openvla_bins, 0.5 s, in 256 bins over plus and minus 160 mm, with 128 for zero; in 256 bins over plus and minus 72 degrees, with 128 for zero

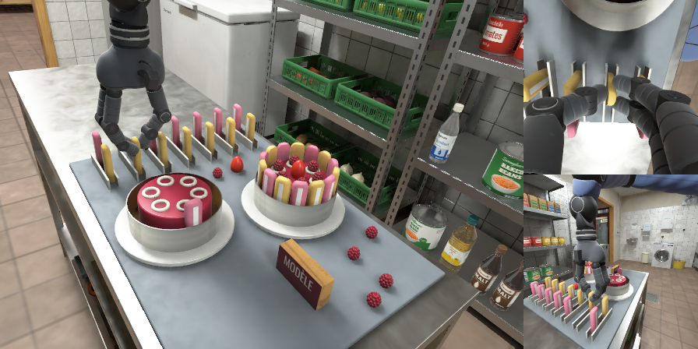R -236 -63 690, -13 84 53, -80 23 -56, 4, tips 0 -14 176, 15 11 178, -15 13 177. Base. Camera 434, 9 -83 -55

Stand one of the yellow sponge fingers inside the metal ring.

132 109 113 128 126 127 0 128 128 128 128 128 128 128 128 128 128 128 128
